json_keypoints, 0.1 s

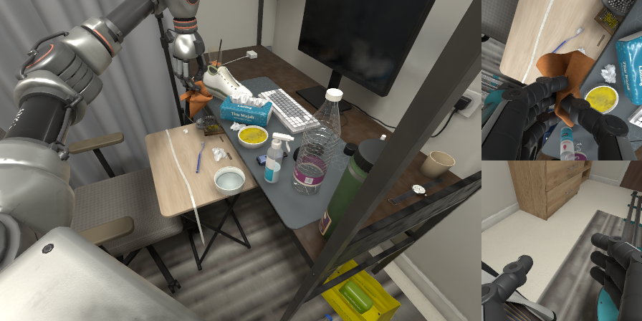R -76 -390 672, -90 16 -41, 11 98 14, 70, tips 0 -45 145, 23 43 146, 0 43 146, -23 43 146. L 636 476 990, 0 1 -100, 96 -27 -1, 2, tips 0 7 143, 23 -2 145, 0 -12 147, -23 -2 145. Base. Head 28 45. Camera 122 38 1312, 63 33 -71, 47 -88 0
{"right": {"points": [31.3, -409.2, 721.0, -81.3, -433.6, 665.1, -71.2, -345.5, 677.9], "thumb": [0.0, -44.6, 144.8], "index": [23.0, 42.6, 146.5], "middle": [0.0, 42.6, 146.5], "ring": [-23.0, 42.6, 146.5]}, "left": {"points": [636.7, 474.6, 1110.4, 646.8, 472.9, 990.3, 625.5, 478.9, 990.5], "thumb": [0.0, 7.3, 143.3], "index": [23.0, -1.8, 144.8], "middle": [0.0, -12.4, 147.2], "ring": [-23.0, -2.2, 144.8]}, "base": [0.0, 0.0, 0.000], "head": [0.489, 0.784]}

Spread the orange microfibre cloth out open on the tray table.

{"right": {"points": [31.3, -409.2, 721.0, -81.4, -433.6, 665.1, -71.2, -345.5, 677.9], "thumb": [0.0, -44.4, 144.8], "index": [23.0, 43.0, 146.5], "middle": [0.0, 43.0, 146.5], "ring": [-23.0, 43.0, 146.5]}, "left": {"points": [636.6, 474.6, 1110.5, 645.8, 473.2, 990.4, 626.5, 478.6, 990.5], "thumb": [0.0, 1.1, 140.2], "index": [23.0, -1.3, 144.7], "middle": [0.0, -4.0, 144.3], "ring": [-23.0, -2.4, 144.6]}, "base": [0.1, 0.0, 0.000], "head": [0.487, 0.784]}
